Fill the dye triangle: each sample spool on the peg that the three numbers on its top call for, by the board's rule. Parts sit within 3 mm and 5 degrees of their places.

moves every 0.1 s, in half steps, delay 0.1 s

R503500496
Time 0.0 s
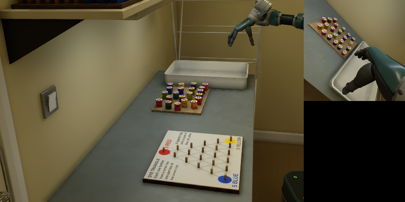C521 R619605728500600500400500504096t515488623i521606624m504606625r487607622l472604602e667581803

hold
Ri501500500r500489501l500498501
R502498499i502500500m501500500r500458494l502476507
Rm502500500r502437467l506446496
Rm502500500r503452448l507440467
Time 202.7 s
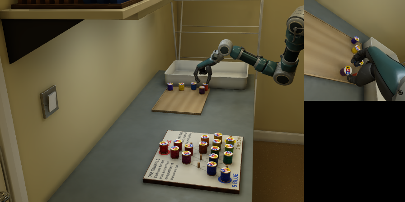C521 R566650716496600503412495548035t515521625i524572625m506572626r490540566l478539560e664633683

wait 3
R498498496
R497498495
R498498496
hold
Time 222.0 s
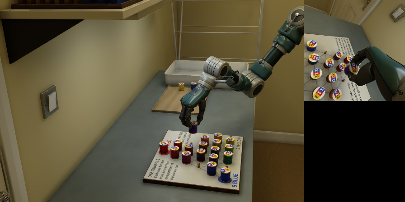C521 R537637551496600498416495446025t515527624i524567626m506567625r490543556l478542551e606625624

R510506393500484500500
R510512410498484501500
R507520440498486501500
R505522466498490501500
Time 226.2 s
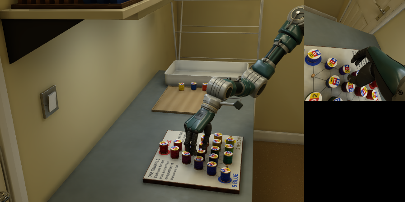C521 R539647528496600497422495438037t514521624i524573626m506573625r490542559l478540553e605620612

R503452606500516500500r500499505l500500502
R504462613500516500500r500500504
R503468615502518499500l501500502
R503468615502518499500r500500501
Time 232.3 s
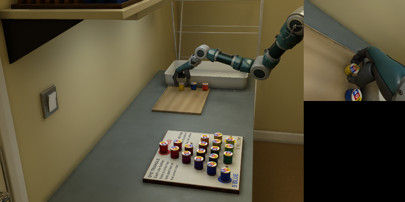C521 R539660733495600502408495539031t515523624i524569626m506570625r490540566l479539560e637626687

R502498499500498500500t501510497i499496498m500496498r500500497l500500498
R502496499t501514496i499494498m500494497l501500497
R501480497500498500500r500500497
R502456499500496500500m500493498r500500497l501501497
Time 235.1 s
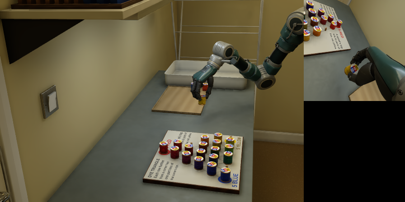C521 R555637619495600498413495452025t515527624i524566625m506568625r490543556l478542551e634634673

R552498387498476501500
R553500389498476501500
R555500388498476501500
R556502390500476500500
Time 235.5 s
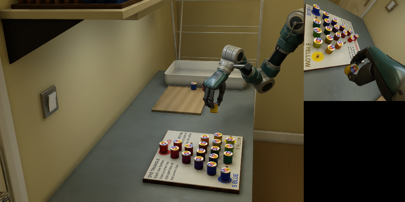C521 R565637597495600497422495438025t515527624i524566625m506568625r490543556l478542551e630636665

R552508401500476500500t500512497
R544514416499476498500
R531520443499480498500
R519522468498486501500
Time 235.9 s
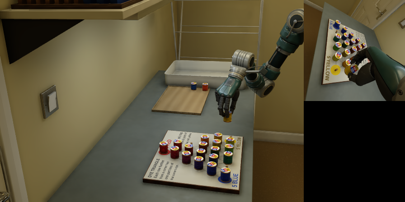C521 R575639577496600497433495426025t515527624i524566625m506568625r490543556l478542551e628637655

R510516488
hold
hold
hold
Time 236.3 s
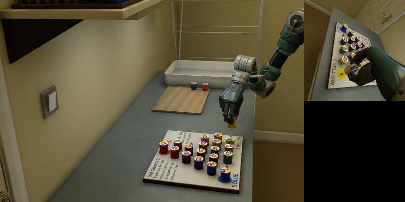C521 R577642573496600496438494422025t515527624i524566625m506568625r490543556l478542551e628638654

hold
hold
R504498500
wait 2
R503500501
hold
R503502501
R504518503
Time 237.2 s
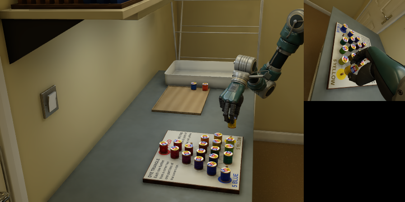C521 R577642573496600496438494422025t515527624i524566625m506568625r490543556l478542551e629638654

R502536504
R504546503
R503542501
R503536501t501513497i500496500
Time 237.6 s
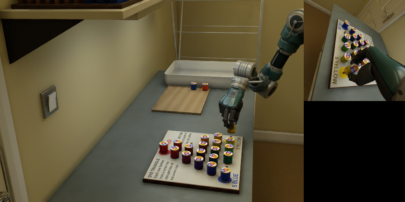C521 R577649573496600496438494422025t515527624i524566625m506568625r490543556l478542551e632639656

R503532501
R503528501500498500500
R504524500
R503518501
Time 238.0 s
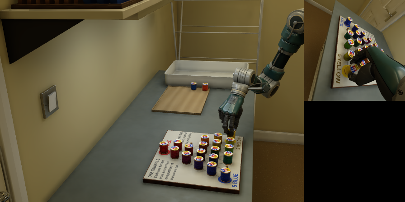C521 R577655573497600496438494422024t515528624i524566626m506568625r490543556l478542551e635639658

R503512501e510504497
R503506501
hold
hold
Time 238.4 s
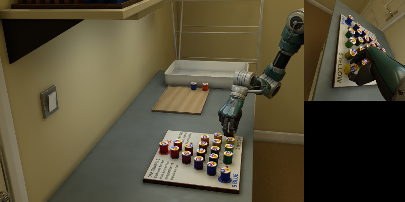C521 R577658573496600496438494422024t515528624i524566626m506568625r490543556l478542551e636640658

R503500501500502500500t501509498i499496499m499494498
Rt500503499i500499499m500498499
R504500500500502500500t500499500i500501500m500501500
R504496498500502500500t500499500i500501500
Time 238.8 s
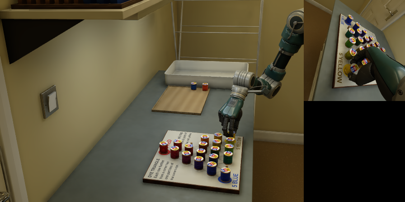C521 R577658573497600495438494422026t515527624i524567625m506569625r490543556l478542551e637640658

R504480498t500498500i500502500m500502500
R501458502500502500500t500498500i500502500m500502500
R493432517501510502500t500497500i500503500m500504500
R485420537501520502500t500497500i500504500m500502500r500498502l500499501
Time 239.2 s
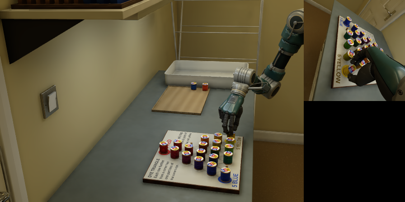C521 R577653573497600496436494423031t515525624i524570626m506572625r490543556l478542551e636640657

R472428564500526500500i499502500m500499500r500497504l501498505
R464446586500526500500m500499500r500498506l500498504
R458464601502526499500l501498504
R458474605500526500500l501498503
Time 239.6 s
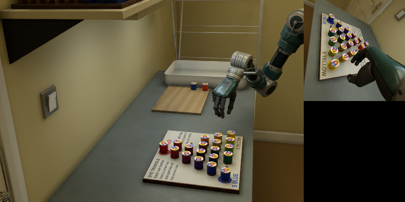C521 R571640587495600496424494435035t515522624i524572626m506572625r490540561l478540555e632638659

R457480608500526500500r500500502l501499503
R459482609500524500500r500500502
R461482608502524499500r500500502e514490536
R464484609503526501500r500500502l500500501e514492531
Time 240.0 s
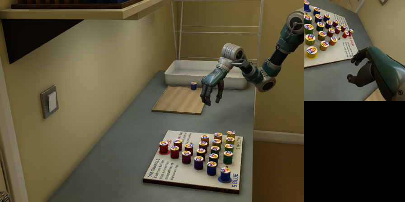C521 R561636609496600497414494449035t515522624i523572626m506572625r490540564l479538558e633635669

R467486610501526502500
R470490612501526502500l500501501
R474490615500526500500
R477492616502526499500
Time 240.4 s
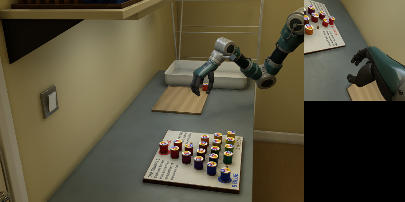C521 R554634631495600498406494465035t515522624i523572626m506572625r490540566l479539559e637634675

R481494616502526499500
R485498616503526501500
R490500616501526502500
R494502615500526500500
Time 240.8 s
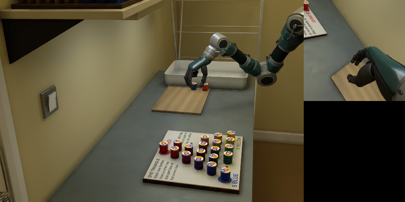C521 R550633654495600499402495483035t515522624i523572626m506572625r490540566l479539559e640632680

R499504615500526500500
R502508616502526499500
R506510616503526501500
R511512616501526502500
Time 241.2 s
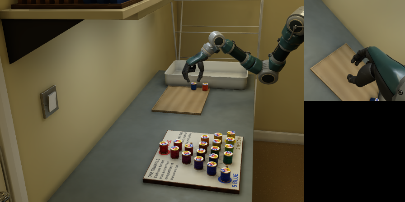C521 R549634678495600500400495500035t515522624i523572626m506572625r490540566l479539559e644631684

R514514614501526502500
R516514613502526499500
R516516613502526499500
R519518614502524499500
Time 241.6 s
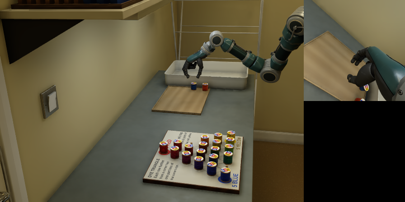C521 R551637701495600501402495518035t515522624i523572626m506572625r490540566l479539559e648630686

R520522613501524502500
R522524608501526502500
R520534595502526499500
R517540577502526499500
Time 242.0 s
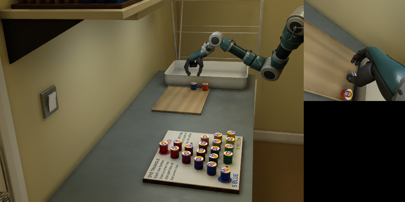C521 R555642724495600501407495535035t515522624i523572626m506572625r490540566l479539559e651628689

R510540546502522499500
R506534520501516502500
R502520504
hold
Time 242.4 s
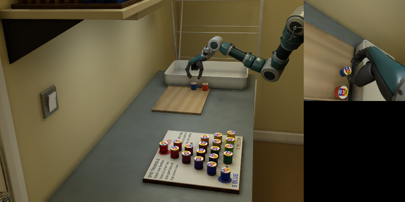C521 R557650733495600502412495547035t515522624i523572626m506572625r490540566l479539559e651629688

R499498498502500499500
hold
hold
R499516498t500498500i500501500m500501500
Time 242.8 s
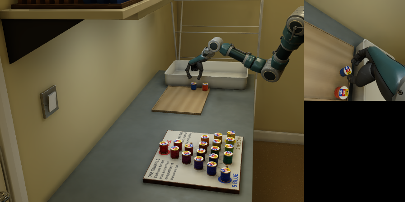C521 R556650733495600503412495547035t515522624i523572626m506572625r490540566l479539559e651629688

R498534501
R498544501i500501500m500501500
R497538499
R501528497
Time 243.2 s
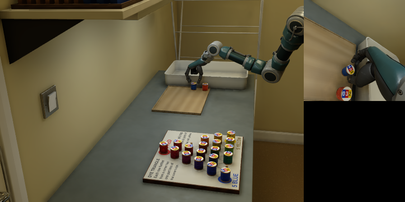C521 R556656734495600503412495547037t515521624i524573626m506573625r490540566l479539559e651630686

R501518497
R501508497
R501502497
hold
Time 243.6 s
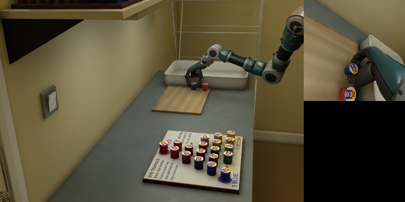C521 R556660734496600503412495547038t515520624i524573626m506573625r490540566l479539559e651631685

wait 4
R499498498
R498498496
hold
hold
